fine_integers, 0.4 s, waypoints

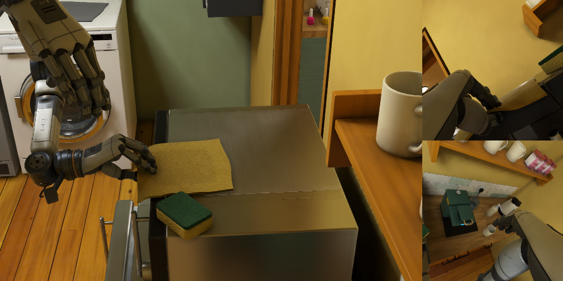R 436 43 327, 0 0 -100, 100 0 0, 96, tips 15 -12 123, 21 106 124, 4 106 125, -13 107 122, -28 104 102. L 298 279 7, 58 63 -52, -35 -39 -85, 5, tips 15 -32 124, 21 -52 126, 4 -53 127, -13 -50 123, -27 -49 109. Camera 1088 -380 700, -58 63 -52, 74 67 -2
43619,4300,32711,-22225,-22194,-3,9600,1492,-1202,12307,2112,10563,12425,394,10632,12533,-1256,10667,12163,-2816,10435,10224,29838,27903,700,-20035,7771,-4437,532,1507,-3245,12421,2098,-5232,12624,411,-5323,12659,-1336,-4994,12262,-2714,-4899,10932

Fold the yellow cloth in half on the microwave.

43647,4321,32706,-22226,-22193,1,9600,1492,-1200,12307,2113,10562,12425,393,10631,12533,-1256,10666,12164,-2816,10434,10224,29571,27725,577,-20160,7809,-4426,0,1607,-3997,12185,2022,-4425,12393,417,-4875,12413,-1250,-4746,12149,-2706,-4894,10932
